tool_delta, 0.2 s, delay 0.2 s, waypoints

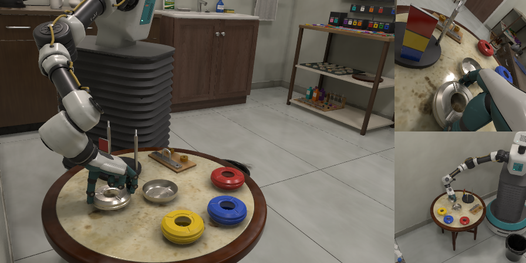R -190 492 751, 2 100 1, 84 -3 55, 91, tips 15 -6 124, 24 99 125, 6 100 126, -10 41 57, -22 41 52. Base. Camera 1030, 2 38 93, 100 -6 0

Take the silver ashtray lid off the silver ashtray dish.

R500498514501500500485t501524502i499487502m500490500r499501499l500500500 B500500499
